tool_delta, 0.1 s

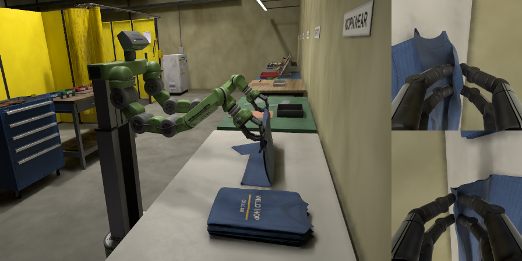R 272 405 1266, 69 70 -18, -68 71 19, 0, tips 19 -8 147, 18 8 148, -18 7 148, -18 -8 148. L 425 408 1833, 69 70 -18, 68 -71 -18, 1, tips 19 9 145, 18 -8 144, -18 -10 145, -18 9 145. Base. Camera 1448, -1 28 96, 100 5 0

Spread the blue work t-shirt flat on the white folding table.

R501525496500500500499t499526484i500461474m500462475r500538474 L500475496500500500499t499480489i500528483m500529483r500471483 B500500500
